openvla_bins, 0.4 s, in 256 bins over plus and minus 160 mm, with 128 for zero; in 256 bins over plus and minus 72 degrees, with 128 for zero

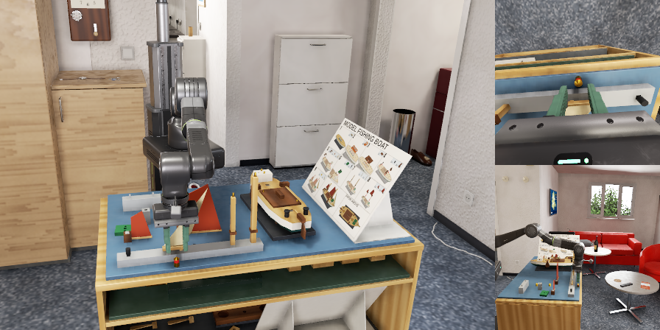R -186 215 1240, -2 93 36, -97 7 -25, 34. Base. Camera 713, 3 -94 -35

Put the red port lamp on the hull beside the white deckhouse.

126 152 136 128 128 128 78 128 128 128
